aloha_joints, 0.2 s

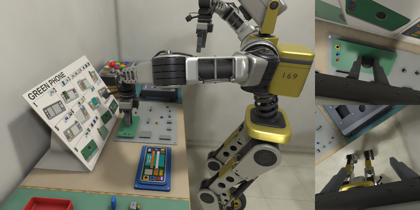R joints 125 50 -90 125 -57 98 -103, 299 -165 272, 0 0 -100, 0 -100 0, 110. L joints 96 45 -115 87 96 -70 58, 496 259 23, 0 0 -100, 31 -95 1, 29. Torso joints 412. Base. Camera 118 894 496, 32 -82 -47, -93 -37 2
[1.682, 0.781, -2.000, 1.512, 1.678, -1.221, 1.008, 0.26, 2.175, 0.876, -1.576, 2.179, -0.987, 1.717, -1.795, 1.00, 0.412, 0.000, 0.000, 0.000]

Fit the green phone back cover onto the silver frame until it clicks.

[1.682, 0.778, -2.001, 1.511, 1.676, -1.223, 1.006, 0.17, 2.175, 0.875, -1.576, 2.179, -0.987, 1.717, -1.795, 1.00, 0.412, 0.000, 0.000, 0.000]
